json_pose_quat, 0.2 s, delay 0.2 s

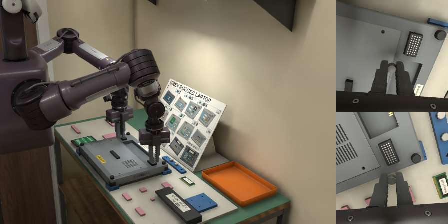R 492 -90 866, 0 0 -100, 97 -23 0, 12. L 453 171 867, 0 0 -100, 98 22 0, 12. Base. Camera -70 -1274 1564, 43 83 -36, 89 -46 1
{"right": {"position": [0.492, -0.090, 0.866], "rotation": [0.001, -0.785, -0.619, -0.003], "gripper": 0.012}, "left": {"position": [0.453, 0.171, 0.867], "rotation": [0.001, -0.626, -0.780, 0.000], "gripper": 0.012}, "base": [0.000, 0.000, 0.000]}

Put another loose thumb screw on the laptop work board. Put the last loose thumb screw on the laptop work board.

{"right": {"position": [0.545, -0.097, 0.866], "rotation": [0.000, -0.868, -0.497, -0.004], "gripper": 0.000}, "left": {"position": [0.500, 0.156, 0.866], "rotation": [-0.001, -0.734, -0.679, -0.001], "gripper": 0.000}}
